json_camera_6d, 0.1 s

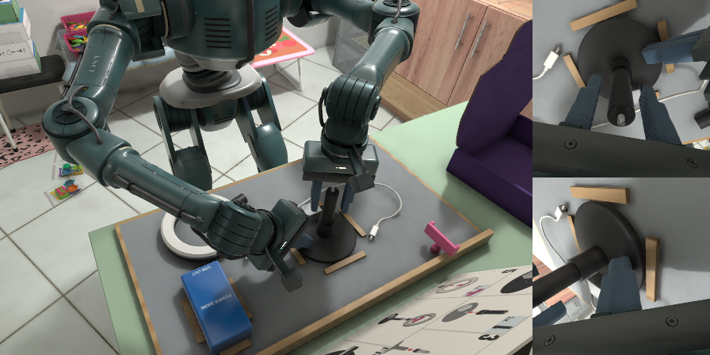R 69 114 696, 54 21 81, -57 80 17, 0. L 111 47 672, -4 73 68, -100 -7 2, 41. Base. Camera 598, 3 -72 -69
{"right": {"position": [0.069, 0.114, 0.696], "rotation": [0.618, 0.553, -0.558, -0.569, 0.805, 0.168], "gripper": 0.000}, "left": {"position": [0.111, 0.047, 0.672], "rotation": [-0.059, 0.679, -0.732, -0.998, -0.068, 0.017], "gripper": 0.041}, "base": [0.000, 0.000, 0.000]}

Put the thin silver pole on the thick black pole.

{"right": {"position": [0.066, 0.120, 0.704], "rotation": [0.622, 0.561, -0.546, -0.583, 0.797, 0.156], "gripper": 0.000}, "left": {"position": [0.112, 0.028, 0.652], "rotation": [-0.059, 0.679, -0.732, -0.998, -0.068, 0.017], "gripper": 0.041}, "base": [0.000, 0.000, 0.000]}
